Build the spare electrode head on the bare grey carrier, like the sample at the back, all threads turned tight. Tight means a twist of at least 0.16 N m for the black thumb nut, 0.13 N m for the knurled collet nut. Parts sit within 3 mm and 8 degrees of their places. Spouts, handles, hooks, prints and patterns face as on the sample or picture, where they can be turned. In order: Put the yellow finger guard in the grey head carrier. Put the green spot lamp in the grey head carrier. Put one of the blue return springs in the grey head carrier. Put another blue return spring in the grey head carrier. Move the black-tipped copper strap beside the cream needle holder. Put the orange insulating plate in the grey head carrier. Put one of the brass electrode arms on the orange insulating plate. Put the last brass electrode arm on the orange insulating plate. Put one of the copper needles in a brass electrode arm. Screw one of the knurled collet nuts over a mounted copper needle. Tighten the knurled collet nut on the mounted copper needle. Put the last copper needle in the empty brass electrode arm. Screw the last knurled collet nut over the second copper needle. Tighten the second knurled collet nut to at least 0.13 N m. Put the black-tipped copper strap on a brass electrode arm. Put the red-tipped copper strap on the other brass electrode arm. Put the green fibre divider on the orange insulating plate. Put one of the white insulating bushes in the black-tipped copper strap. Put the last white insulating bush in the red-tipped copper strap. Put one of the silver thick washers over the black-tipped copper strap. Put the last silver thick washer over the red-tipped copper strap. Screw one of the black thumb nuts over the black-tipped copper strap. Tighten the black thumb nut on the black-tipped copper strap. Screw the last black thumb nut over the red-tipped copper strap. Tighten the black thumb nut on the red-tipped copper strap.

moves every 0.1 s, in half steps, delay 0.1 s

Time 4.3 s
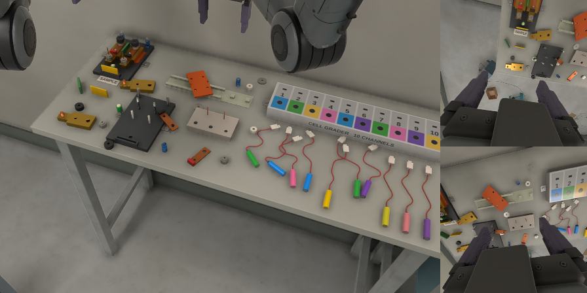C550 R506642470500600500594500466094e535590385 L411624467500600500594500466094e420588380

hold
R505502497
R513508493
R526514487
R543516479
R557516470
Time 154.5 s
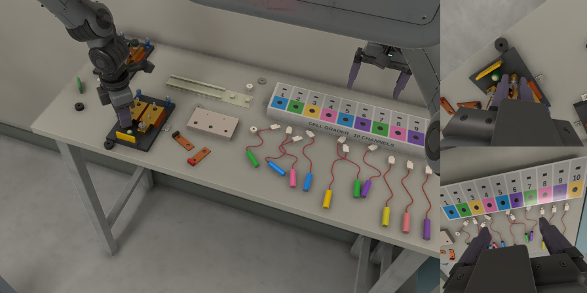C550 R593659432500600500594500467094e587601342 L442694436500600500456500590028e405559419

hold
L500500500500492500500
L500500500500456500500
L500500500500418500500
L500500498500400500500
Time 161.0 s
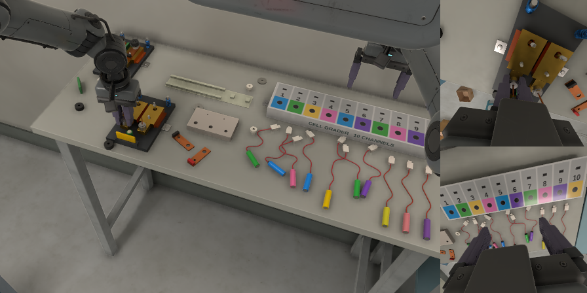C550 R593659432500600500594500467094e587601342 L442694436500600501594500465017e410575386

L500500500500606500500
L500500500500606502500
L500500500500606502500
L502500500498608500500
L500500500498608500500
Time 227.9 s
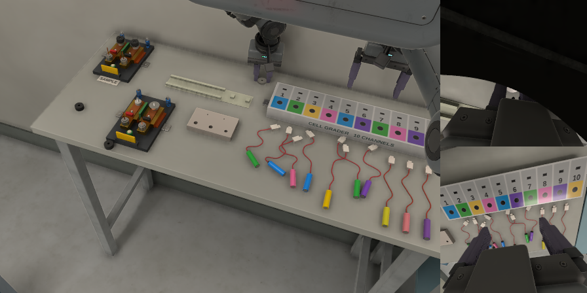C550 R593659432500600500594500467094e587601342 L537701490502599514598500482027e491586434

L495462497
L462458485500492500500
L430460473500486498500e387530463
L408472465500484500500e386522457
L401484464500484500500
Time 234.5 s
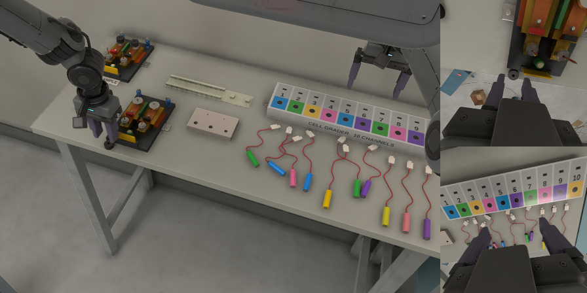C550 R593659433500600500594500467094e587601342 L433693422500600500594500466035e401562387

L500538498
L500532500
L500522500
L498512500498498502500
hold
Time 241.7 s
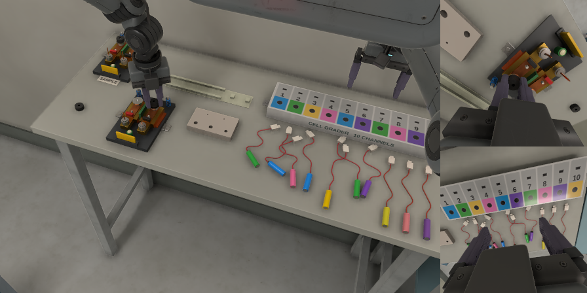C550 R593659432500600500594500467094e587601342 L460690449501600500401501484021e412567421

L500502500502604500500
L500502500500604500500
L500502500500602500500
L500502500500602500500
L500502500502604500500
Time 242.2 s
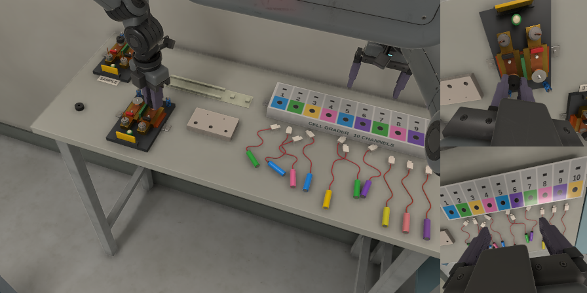C550 R593659433500600500594500467094e587601342 L460690449500600500440500580021e414563429

L500502500502596500500
L500502500500560502500
hold
L500500500500502500500
hold
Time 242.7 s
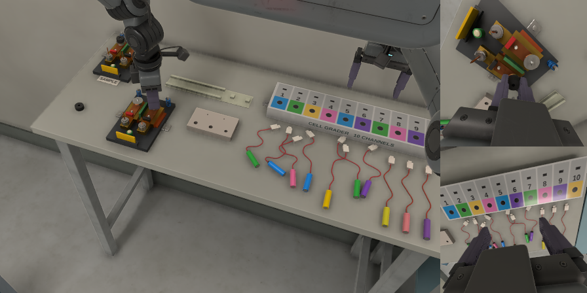C550 R593659432500600500594500467094e587601342 L460690449500600500482500598021e414562431

hold
L500500500500500500509
hold
hold
hold
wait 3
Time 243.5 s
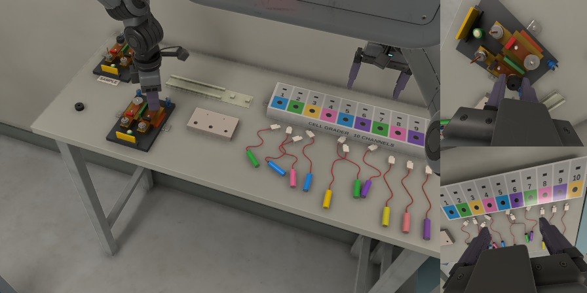C550 R593659432500600500594500467094e587601342 L460690449500600500483500598030e414562431

hold
L500500500500492500500
L500500500500456500500
L500500500500418500500
L500502498500400500500
L500500500500398500500
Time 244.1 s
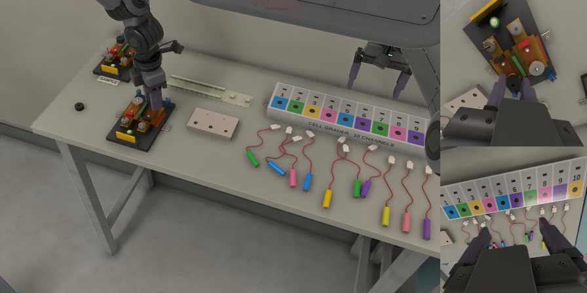C550 R593659432500600500594500467094e587601342 L460690449500600500435500576030e413564428

L500500500500398500500
L500500500500398500500
L500500500500396500500
L500500500500396500500
L502500500500398500500
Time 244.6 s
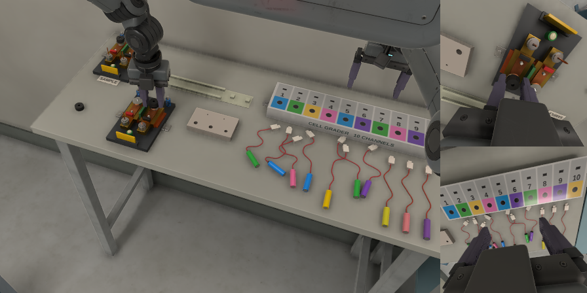C550 R593659432500600500594500467094e587601342 L460690449500600500401500488030e412567422

L500500500500398500500
L500500500500398500500
L500500500500398500500
L500500500500396500500
L500500500500396500500
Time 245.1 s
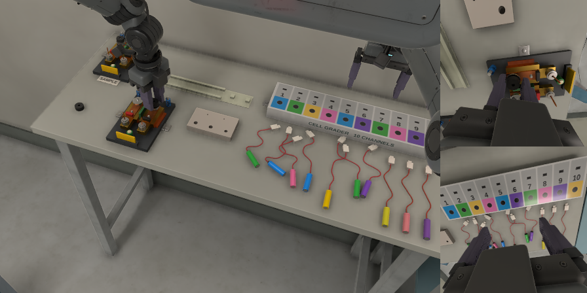C550 R593659432500600500594500467094e587601342 L460690449500600500447500415030e412570417

L502500500500398500500
L500500500500398500500
L500500500500398500500
L500500500500398500500
L500500500500398500500
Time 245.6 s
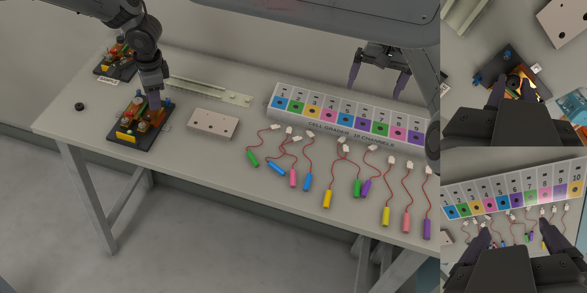C550 R593659432500600500594500467094e587601342 L461690449500600500550500413030e414576406

L500500502500396500500
L500500502500396500500
L500500500500398500500
L500500500500398500500
L500500500500398500500
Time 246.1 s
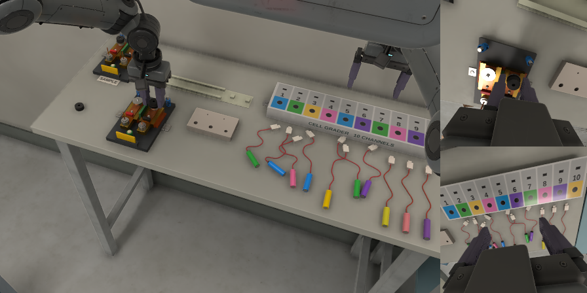C550 R593659432500600500594500467094e587601342 L460690449500600500600500495030e420583394

L500500500500398500500
L500500500500398500500
L502500500500398500500
L502500500500398500500
L500500500500398502500
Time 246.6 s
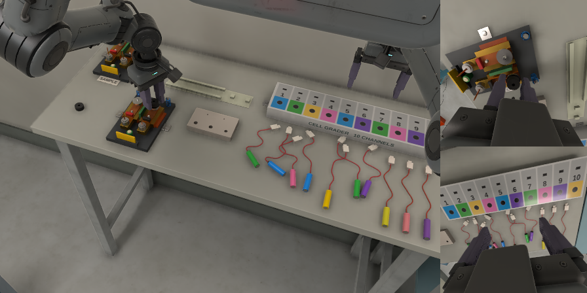C550 R593659432500600500594500467094e587601342 L461690449501600500559500581030e434592380

L500500500500398502500
L500500500500398500500e566518463
L500500500500400500500
L500500502500400502500
L502500502500406502500
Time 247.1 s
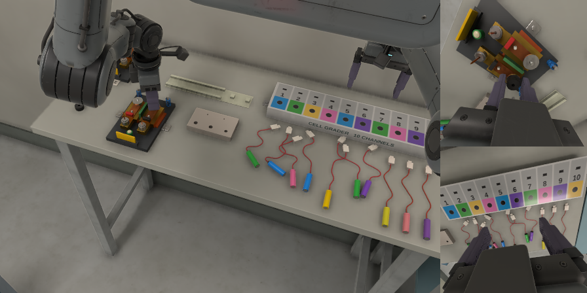C550 R593659432500600500594500467094e587601342 L460690449501600500466501594030e454597370

L500500500500442502500
hold
L498498500502498500500
hold
hold
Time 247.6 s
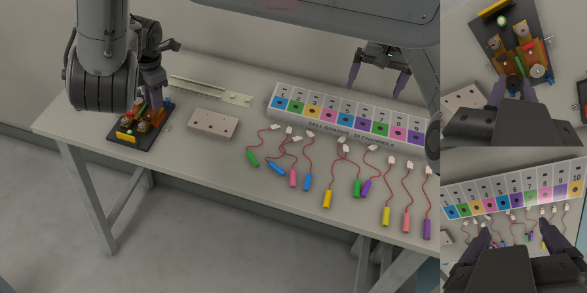C550 R593659432500600500594500467094e587601342 L461690449501600500442500581030e460598368

L500500502500502500489
hold
hold
hold
hold
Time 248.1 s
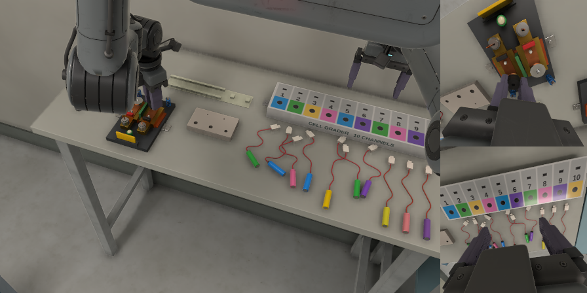C550 R593659432500600500594500467094e587601342 L461690449501600500443500582023e460598368

hold
L500500502500544502496
L500500502500588502500
L500500502500602500500
L500500502500602500500e425486531
L500500502500604500500
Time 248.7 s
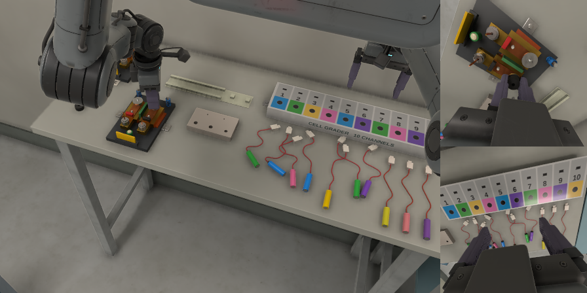C550 R593659432500600500594500467094e587601342 L461690449500600500511500599023e446596373

L500500502500604500500
L500500502502604500500
L500500502502604500500e430470550
L500500502500602500500
L500500502500602500500
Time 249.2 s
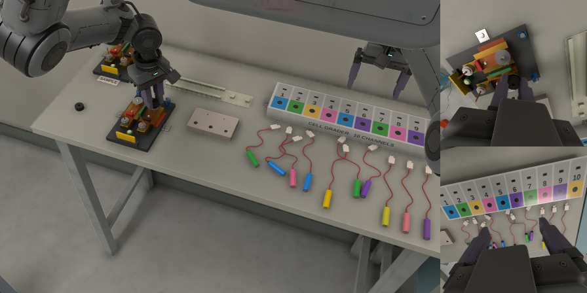C550 R593659432500600500594500467094e587601342 L461690449500600500589500546023e427589385

L500500502500604500500
L500500502502604500500
L500500502502604500500
L500500502500604500500
L500500502500602502500
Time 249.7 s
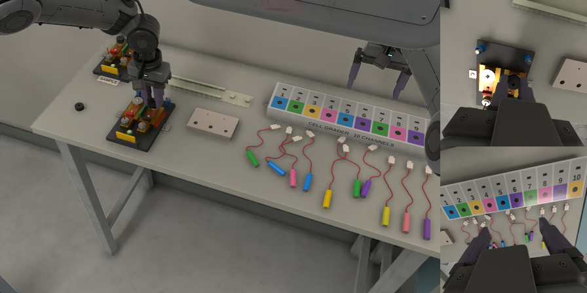C550 R593659432500600500594500467094e587601342 L461690449501600500587499451023e417580399

L500500502500602502500
L500500502500604500500
L500500502502604500500
L500500502502602500500
L500500502500602500500
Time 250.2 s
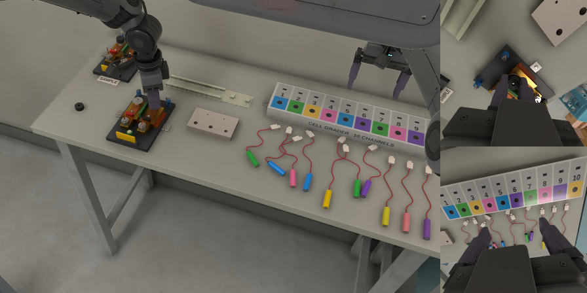C550 R593659432500600500594500467094e587601342 L461690449501600500506500400023e413574410

L500500502500602500500
L500500502502602500500
L500500502502602500500
L500500502502604500500
L500500502502604500500
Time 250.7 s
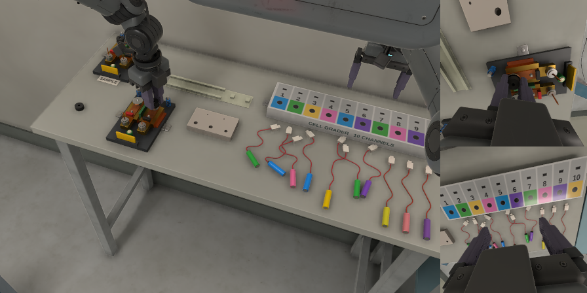C550 R593659432500600500594500467094e587601342 L460690449501600500420500440023e412569419

L500500502502602500500
L500500502502602500500
L500500502502602500500
L500500502500602500500
L500500502500604500500
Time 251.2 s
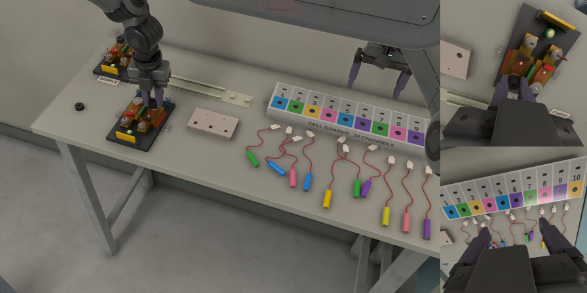C550 R593659432500600500594500467094e587601342 L460690449500600500406501533023e413565425

L500500502502604500500
L500500502502602500500
L500500502500602500500
L500500502500596502500
L500500502502560500500
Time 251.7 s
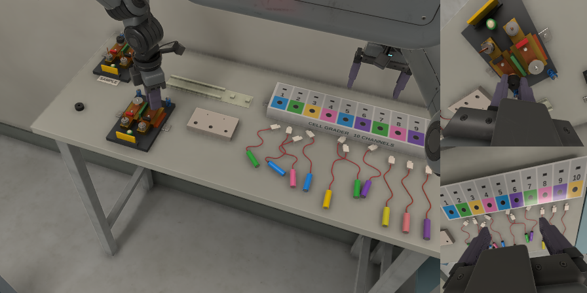C550 R593659432500600500594500467094e587601342 L460690449500600500466500594023e414563429

L500500500502520500500
hold
hold
L500500502500500500510
L500500502500500500508
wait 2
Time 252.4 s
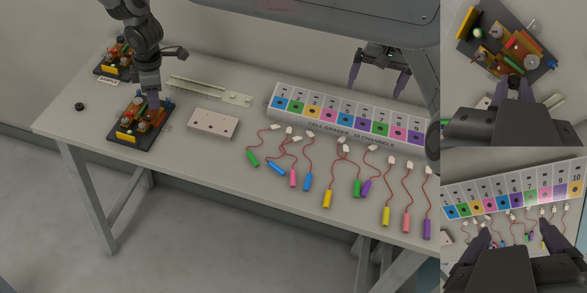C550 R593659432500600500594500467094e587601342 L460690449501600500483500598027e414562431

L500500500
hold
hold
hold
L500500500500476500500
L500500500500434500500
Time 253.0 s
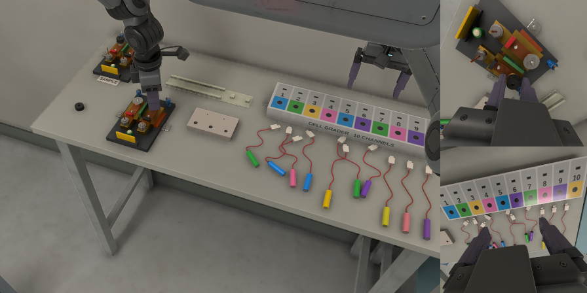C550 R593659432500600500594500467094e587601342 L460690449500600500480500598031e414562430

L500502498500406500500
L500502500500398500500
L500500500500398500500
L500498500500398500500
L500500500500398500500
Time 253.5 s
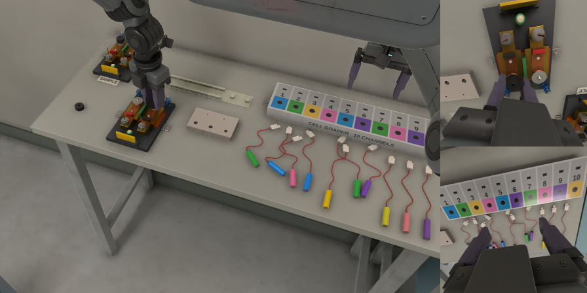C550 R593659432500600500594500467094e587601342 L460690449500600500416500554031e413565426

L500500500500396500500
L502500500500396500500
L500500500500398500500
L500500500500398500500
L500500500500398498500
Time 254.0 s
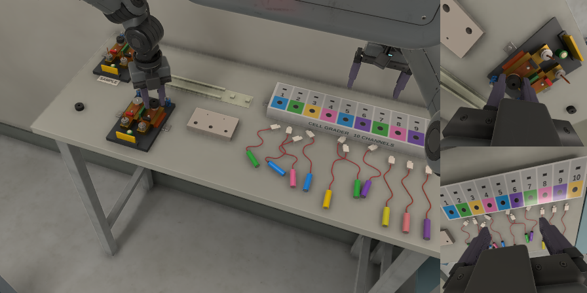C550 R593659432500600500594500467094e587601342 L460690449500600500409500460031e412568420

L500500500500398498500
L500500500500396500500
L500500500500396500500
L502502500500398500500
L500500500500398500500
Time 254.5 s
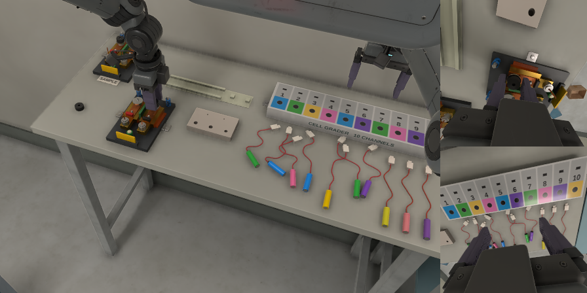C550 R593659432500600500594500467094e587601342 L460690449501600500493501400031e413573411

L500500500500398500500
L500500500500398500500
L500500500500396500500
L500500500500396500500
L500500500500398500500
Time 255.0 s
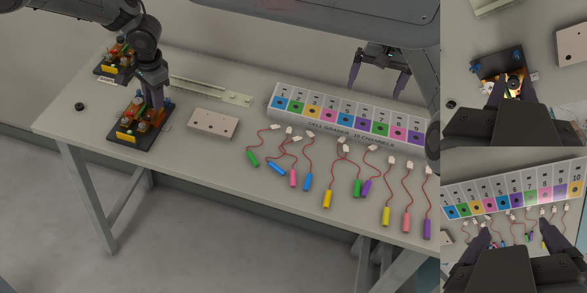C550 R593659432500600500594500467094e587601342 L461690449500600501574500432031e415578402

L500500500500398498500
L500502500500398498500
L500502500500398500500
L500500500500398500500
L500500500500398500500e548528454
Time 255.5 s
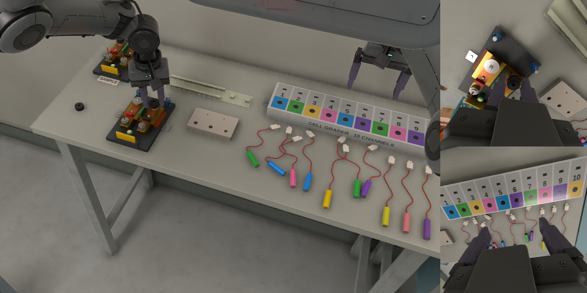C550 R593659432500600500594500467094e587601342 L461690449501600500594499534031e426588386

L500500500500398500500
L500500502500398500500
L502500500500398500500
L502500500500398500500e566522463
L500500500500398500500
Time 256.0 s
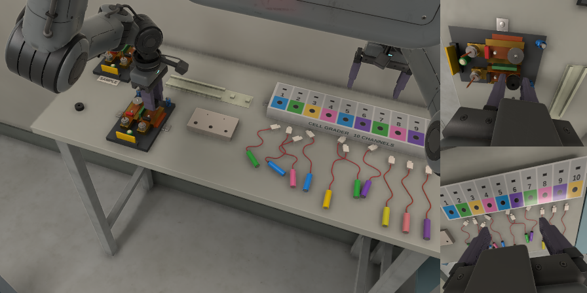C550 R593659432500600500594500467094e587601342 L461690449501600500533499594031e440594376

L498500502500400502500
L500500502500400502500
L500500502500422500500
L500500500500464500500
L500498500500492502500
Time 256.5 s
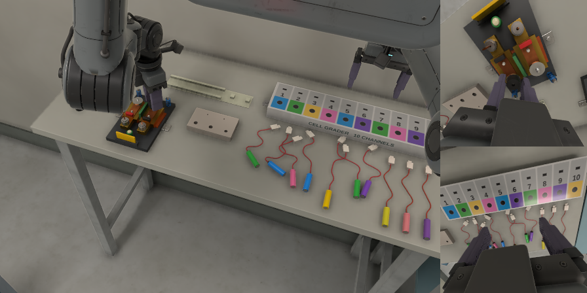C550 R594659432500600500594500467094e587601342 L461690449501600500445501584031e459598368

hold
L500500500
L498500500500502500488
hold
L500500502
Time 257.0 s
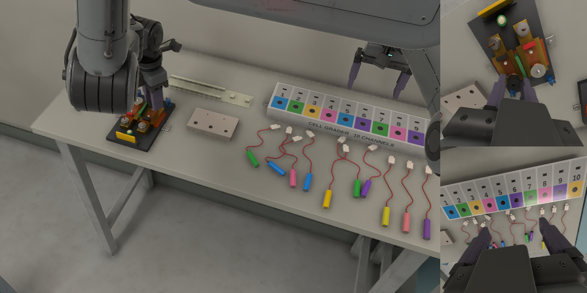C550 R593659432500600500594500467094e587601342 L460690449500600500443500582031e459598368

hold
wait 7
L498500500
hold
hold
L498500502500542500500
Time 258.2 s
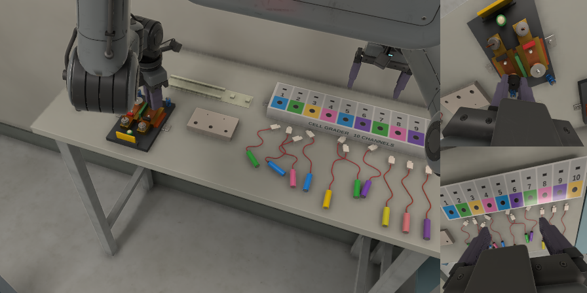C550 R594659432500600500594500467094e587601342 L461690449500600500443500582022e460598368

L498500502500586500500
L496500503502602500500e427486522
L496500503502604500500
L496500503500604502500
L496500503500604502500e423478542
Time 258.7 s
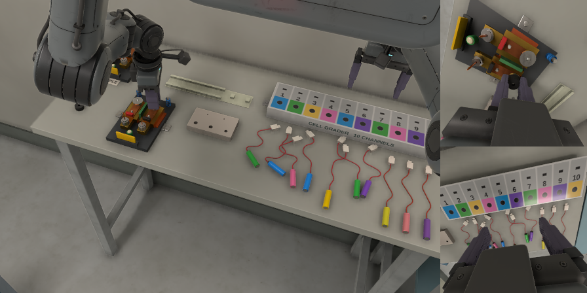C550 R593659432500600500594500467094e587601342 L461690449501600500520500598022e442595375

L496500503502604502500
L497500505502604502500
L497500505500604500500
L499500504500604500500
L499500504502604502500
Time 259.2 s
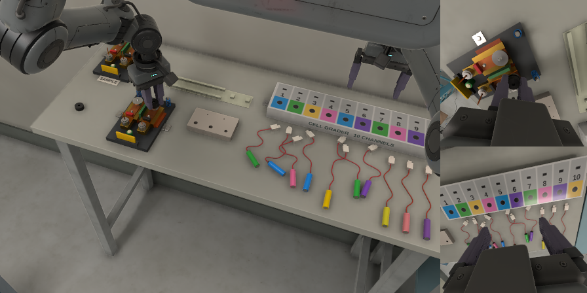C550 R593659432500600500594500467094e587601342 L461690449501600500593499537022e425587388

L499500504502604502500
L499500504502604500500
L499500504502604500500
L499500504502604502500
L499500504500604502500
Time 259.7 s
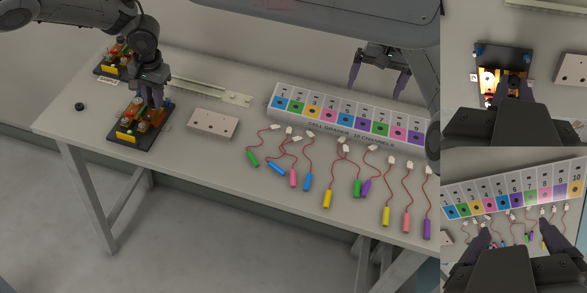C550 R593659432500600500594500467094e587601342 L460690449501600500587499451022e417580399

L501500504500604500500
L501500504502604500500
L501500504502604500500
L500500502502604500500
L500500502502602500500
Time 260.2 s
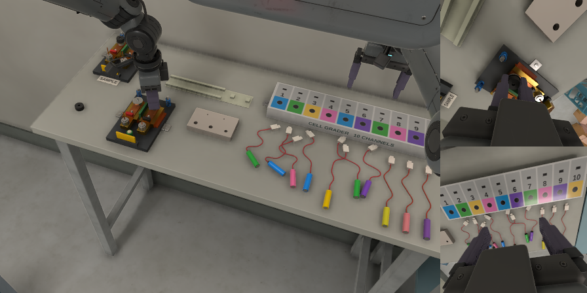C550 R593659432500600500594500467094e587601342 L460690449501600500507500400022e413574410

L500500502500602502500
L500500502500604502500
L500500502502604500500
L500500502502602500500
L500500500500602500500
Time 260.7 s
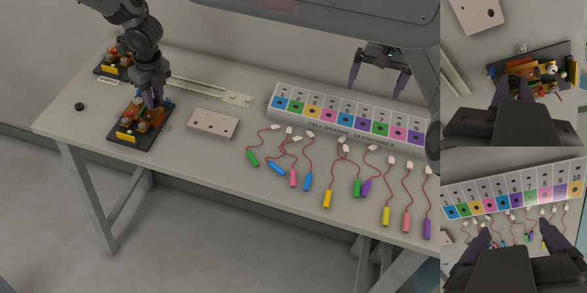C550 R593659432500600500594500467094e587601342 L460690449500600500415500448022e412568420

L500500500500604500500
L498500500500604500500
L498500500500602500500
L498500500502602500500
L498500500502604500500
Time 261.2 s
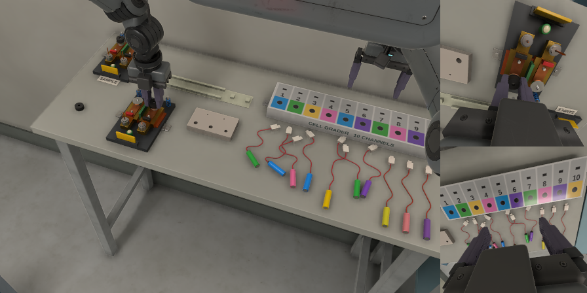C550 R594659432500600500594500467094e587601342 L461690449501600500409501542022e413565426

L498500500500604502500
L498500500500602502500
L498500500500594500500
L498500500500560500500
hold
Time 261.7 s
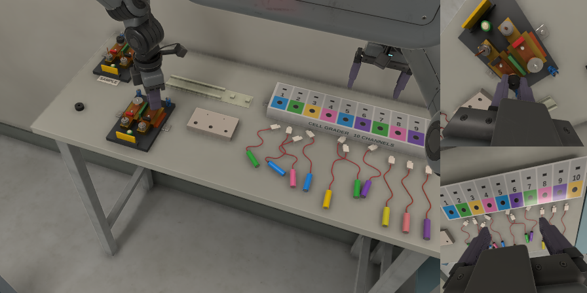C550 R593659432500600500594500467094e587601342 L461690449500600500479500598022e414562431

hold
hold
L496500503500500500509
hold
hold
L500498500
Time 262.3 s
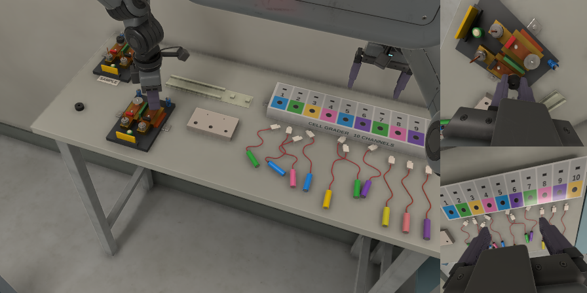C550 R594659432500600500594500467094e587601342 L460690449500600500483500599029e414562431

hold
hold
L500502500500476500500
L500502500500434500500
L500500498500406500500
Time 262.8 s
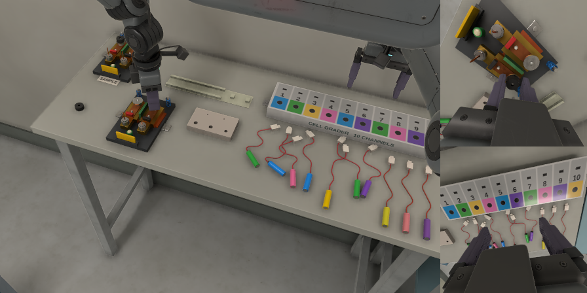C550 R593659433500600500594500467094e587601342 L460690449500600500469500595031e414563430

L500500500500398500500
L500500500500398500500
L500500500500398500500
L500500500500396500500
L500500500500396500500
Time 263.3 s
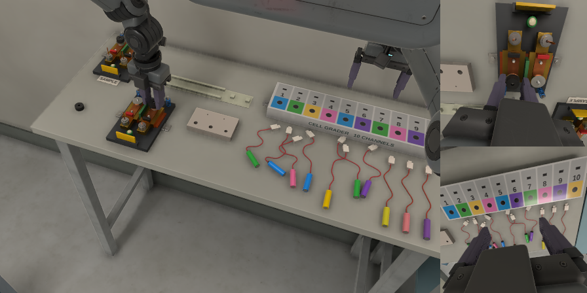C550 R593659432500600500594500467094e587601342 L460690449500600500407500537031e413565425

L502500500500398500500
L502500500500398500500
L500500500500398500500
L500500500500396500500
L500500500500396500500
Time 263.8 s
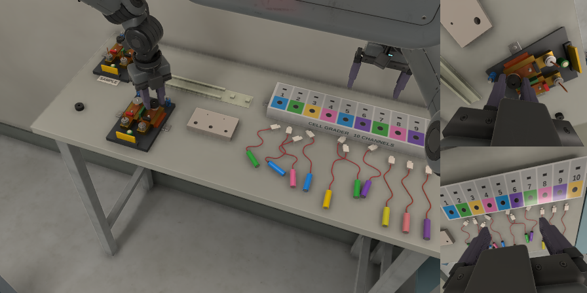C550 R593659432500600500594500467094e587601342 L460690449500600500424500435031e412570418

L500500500500398500500
L500500500500398498500
L500502500500398500500
L498502500500398500500
L500500500500396500500
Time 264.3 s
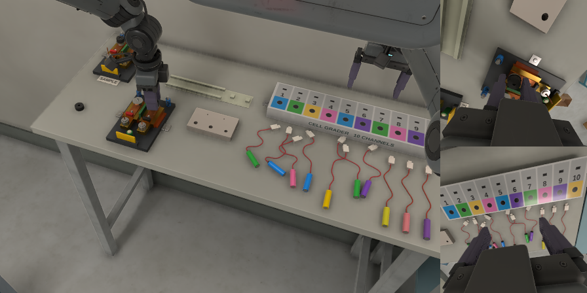C550 R593659432500600500594500467094e587601342 L460690449500600500513500401031e413575409

L500500500500396500500
L500500500500398500500
L500500500500398500500
L500500500500398500500
L502500500500398500500
